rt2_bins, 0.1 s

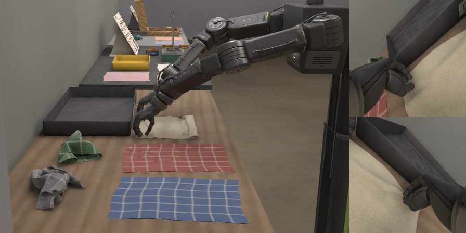R 656 -163 11, 2 0 -100, 100 0 2, 0, tips 14 39 99, 18 50 104, 3 52 104, -11 52 102, -24 54 92. L 662 39 11, 1 -1 -100, -100 0 -1, 9, tips 13 -30 103, 18 -52 104, 3 -53 104, -11 -56 102, -23 -57 92. Base. Camera 617 1782 570, -4 -96 -27, -100 3 1

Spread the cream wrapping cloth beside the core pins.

0 128 128 128 128 128 128 255 128 129 128 128 127 128 128 127 128 128 127 128 128 127 128 128 128 128 128 128 128 180 128 129 129 128 127 128 128 127 128 128 128 128 128 128 128 128 128 128
